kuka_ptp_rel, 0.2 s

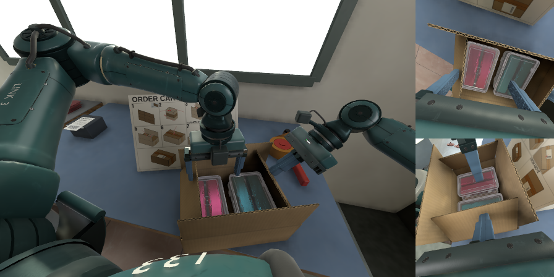R joints 74 34 -68 94 115 -84 -62, 419 -34 171, -34 58 -74, 86 50 0, 0. L joints 115 37 -104 124 108 -81 113, 339 112 183, -1 1 -100, 51 -86 -2, 110. Torso joints 302. Base. Head 23 39. Camera 108 33 492, 72 30 -63, 39 -92 0

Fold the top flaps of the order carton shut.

R: PTP_REL {A1 -2.42, A2 -0.38, A3 -1.19, A4 0.36, A5 -2.04, A6 2.18, A7 -0.97}
R: GRIP(0.2)
L: PTP_REL {A1 -1.72, A2 -3.32, A3 -0.84, A4 -2.60, A5 -1.52, A6 1.48, A7 0.55}
